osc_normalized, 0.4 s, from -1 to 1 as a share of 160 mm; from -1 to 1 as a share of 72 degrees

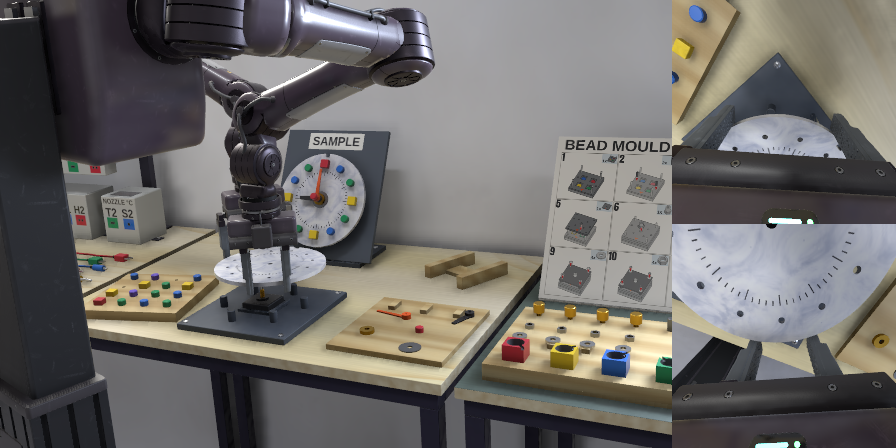R 294 6 88, -1 -1 -100, 76 -65 0, 50. L 403 171 88, 0 0 -100, 91 -43 0, 110. Base. Camera -530 -1083 571, 65 71 -27, 73 -68 -7

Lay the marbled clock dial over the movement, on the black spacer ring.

[-0.101, 0.041, -0.008, 0.000, 0.000, -0.004, 0.08, -0.094, 0.039, -0.009, -0.001, 0.000, -0.003, -1.00, 0.000, 0.000, 0.000]
